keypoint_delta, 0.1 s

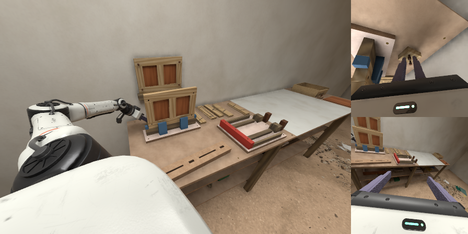R 438 123 -204, 18 38 91, 98 -18 -12, 128. L -209 492 708, 40 77 51, -79 1 61, 23. Base. Head 57 33. Camera 543, 0 55 84, 100 0 0

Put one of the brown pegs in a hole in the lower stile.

R500500500 L504507505500500501500500501 B500500500
